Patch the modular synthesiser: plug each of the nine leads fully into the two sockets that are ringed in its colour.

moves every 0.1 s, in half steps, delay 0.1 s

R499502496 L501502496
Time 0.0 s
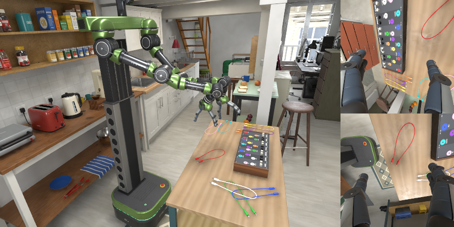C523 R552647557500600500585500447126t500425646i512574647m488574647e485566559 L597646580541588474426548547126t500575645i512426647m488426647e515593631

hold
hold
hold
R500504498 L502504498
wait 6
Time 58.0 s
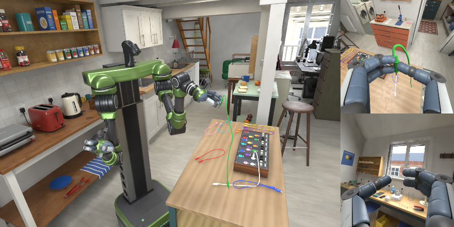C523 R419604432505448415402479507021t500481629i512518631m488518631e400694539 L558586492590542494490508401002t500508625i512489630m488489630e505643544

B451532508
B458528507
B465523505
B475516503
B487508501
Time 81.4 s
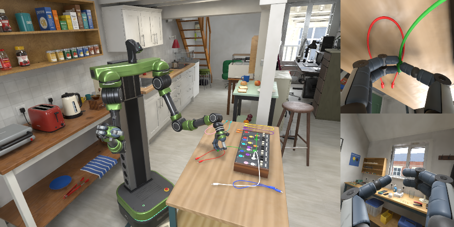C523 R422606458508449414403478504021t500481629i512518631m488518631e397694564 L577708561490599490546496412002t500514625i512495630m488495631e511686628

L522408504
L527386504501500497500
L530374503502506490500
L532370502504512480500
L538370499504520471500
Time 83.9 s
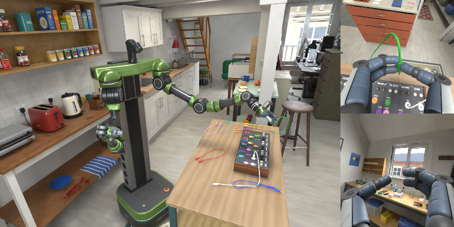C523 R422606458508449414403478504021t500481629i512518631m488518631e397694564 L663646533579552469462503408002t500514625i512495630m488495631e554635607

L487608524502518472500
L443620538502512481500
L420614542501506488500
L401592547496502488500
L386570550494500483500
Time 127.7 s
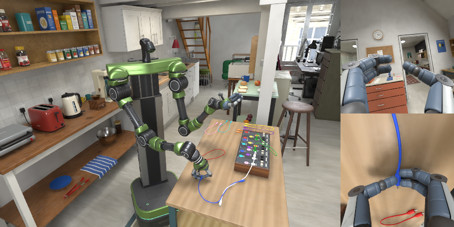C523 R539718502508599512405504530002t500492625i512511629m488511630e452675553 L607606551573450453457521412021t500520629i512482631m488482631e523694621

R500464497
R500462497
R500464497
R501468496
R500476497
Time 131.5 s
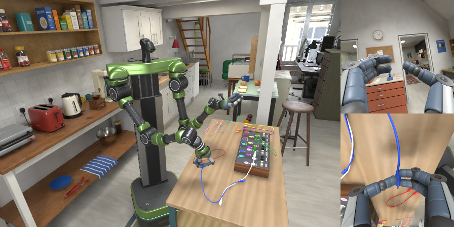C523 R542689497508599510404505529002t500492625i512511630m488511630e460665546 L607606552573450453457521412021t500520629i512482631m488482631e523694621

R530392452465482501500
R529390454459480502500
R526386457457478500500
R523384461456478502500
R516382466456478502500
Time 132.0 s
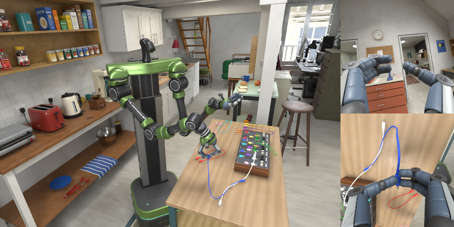C523 R548667488507599486401509514002t500492625i512511630m488511630e467655543 L607606552573450453457521412021t500520629i512482631m488482631e523694621

R511380472456478502500
R507380477456478502500
R503378479456478502500
R500380482456476502500
R499378483456476502500
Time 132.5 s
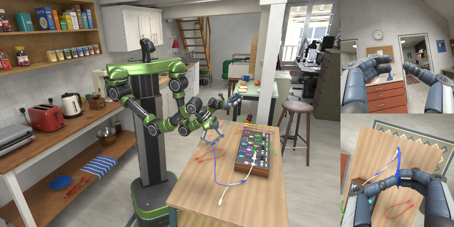C523 R550641482510590458401509496002t500492625i512511630m488511630e472648543 L607606552573450453457521412021t500520629i512482631m488482631e523694621

R496378486456478502500
R489378488456478502500
R479380490456478502500
R472380492456478502500
R467382493456478502500
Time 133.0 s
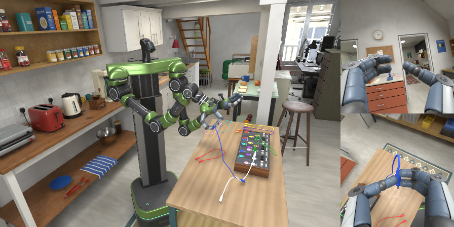C523 R549616480518573434403504477002t500492625i512511630m488511630e475642542 L607606552573450453457521412021t500520629i512482631m488482631e523694621

R467386493458478503500
R467390493459480502500
R471402494465482501500
R475420495470484501500
R483448496480490502500
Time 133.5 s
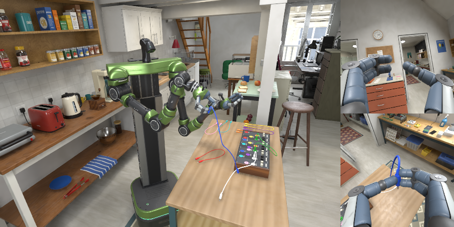C523 R543593479528552420407494464002t500492625i512511630m488511630e476638539 L607606552573450453457521412021t500520629i512482631m488482631e523694621

R491474495
hold
hold
hold
hold
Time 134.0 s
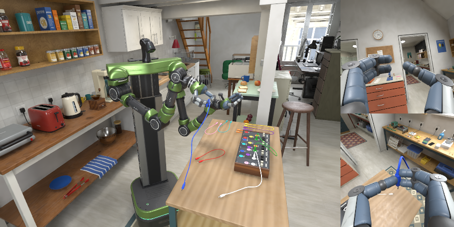C523 R541587478530547417408491461002t500492625i512511630m488511630e476637539 L607606552573450453457521412021t500520629i512482631m488482631e523694621

hold
hold
hold
hold
hold
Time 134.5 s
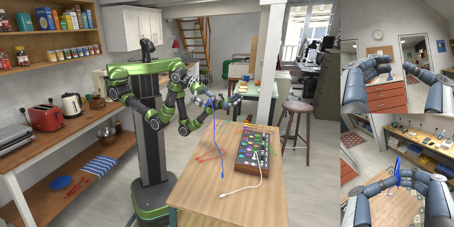C523 R541587478530547417408491461002t500492625i512511630m488511630e476637539 L607606552573450453457521412021t500520629i512482631m488482631e523694621

hold
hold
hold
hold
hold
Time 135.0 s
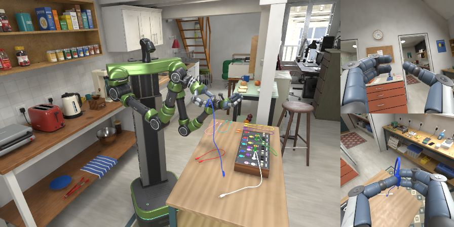C523 R541587478530547417408491461002t500492625i512511630m488511630e476637539 L607606552573450453457521412021t500520629i512482631m488482631e523694621

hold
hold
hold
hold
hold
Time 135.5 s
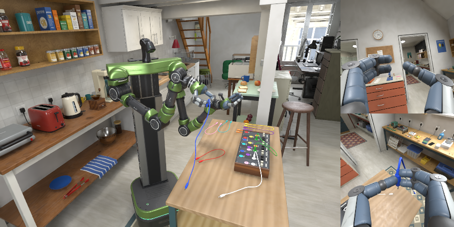C523 R541587478530547417408491461002t500492625i512511630m488511630e476637539 L607606552573450453457521412021t500520629i512482631m488482631e523694621

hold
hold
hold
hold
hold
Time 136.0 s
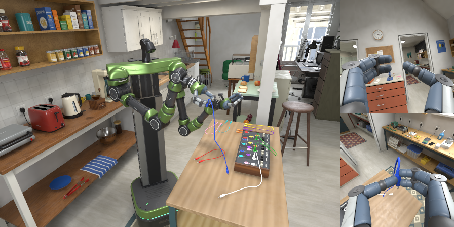C523 R541587478530547417408491461002t500492625i512511630m488511630e476637539 L607606552573450453457521412021t500520629i512482631m488482631e523694621

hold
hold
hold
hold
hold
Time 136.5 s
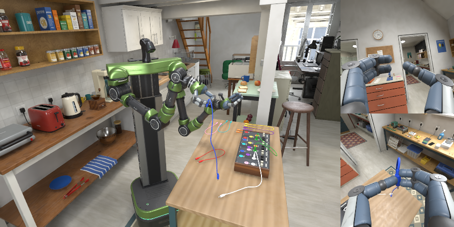C523 R541587478530547417408491461002t500492625i512511630m488511630e476637539 L607606552573450453457521412021t500520629i512482631m488482631e523694621

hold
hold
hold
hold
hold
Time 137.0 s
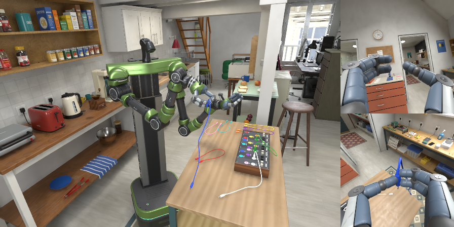C523 R541587478530547417408491461002t500492625i512511630m488511630e476637539 L607606552573450453457521412021t500520629i512482631m488482631e523694621

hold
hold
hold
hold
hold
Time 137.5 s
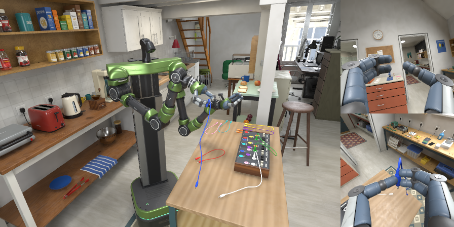C523 R541587478530547417408491461002t500492625i512511630m488511630e476637539 L607606552573450453457521412021t500520629i512482631m488482631e523694621

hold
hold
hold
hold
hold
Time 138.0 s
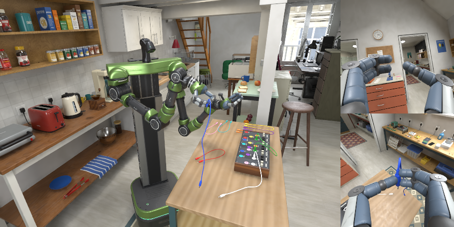C523 R541587478530547417408491461002t500492625i512511630m488511630e476637539 L607606552573450453457521412021t500520629i512482631m488482631e523694621

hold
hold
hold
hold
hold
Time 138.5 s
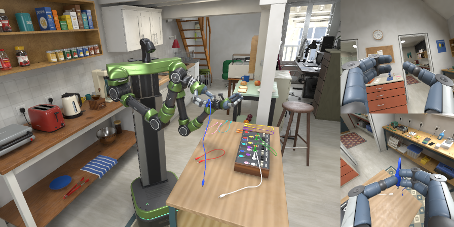C523 R541587478530547417408491461002t500492625i512511630m488511630e476637539 L607606552573450453457521412021t500520629i512482631m488482631e523694621

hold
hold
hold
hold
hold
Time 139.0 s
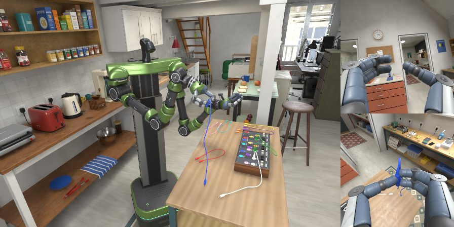C523 R541587478530547417408491461002t500492625i512511630m488511630e476637539 L607606552573450453457521412021t500520629i512482631m488482631e523694621

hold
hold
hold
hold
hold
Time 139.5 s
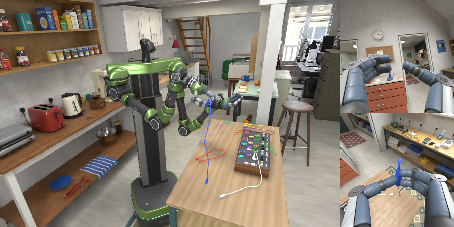C523 R541587478530547417408491461002t500492625i512511630m488511630e476637539 L607606552573450453457521412021t500520629i512482631m488482631e523694621

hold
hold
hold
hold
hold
